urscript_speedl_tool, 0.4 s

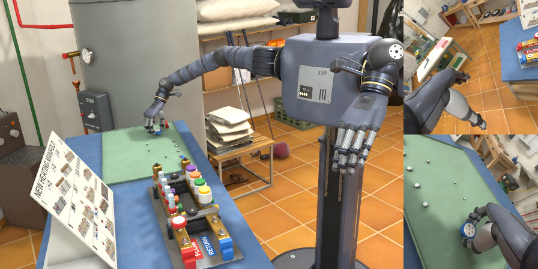R -263 649 1688, 0 100 0, -69 0 -72, 33, tips 15 23 124, 24 71 125, 6 71 125, -10 40 63, -21 39 57. L 291 375 739, 0 100 0, 70 0 71, 96, tips 15 12 123, 21 -106 124, 4 -106 125, -13 -107 122, -28 -104 102. Base. Camera 682, -3 38 93, 100 8 0

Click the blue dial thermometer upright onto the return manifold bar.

speedl(in_tool([0.098, 0.052, -0.112, 0.00, 0.00, 0.00]), a=5) # right
rq_move(207) # right
set_thumb([0.000, 0.000, 0.000]) # right
set_index([0.000, 0.000, 0.000]) # right
set_middle([0.000, 0.000, 0.000]) # right
set_ring([0.000, 0.000, -0.007]) # right
set_little([0.002, 0.003, -0.005]) # right
speedl(in_tool([0.000, 0.000, 0.000, 0.00, 0.00, 0.00]), a=5) # left
rq_move(0) # left
set_thumb([0.000, 0.000, 0.000]) # left
set_index([0.000, 0.000, 0.000]) # left
set_middle([0.000, 0.000, 0.000]) # left
set_ring([0.000, 0.000, 0.000]) # left
set_little([0.000, 0.000, 0.000]) # left
set_base([0.000, 0.000, 0.000])
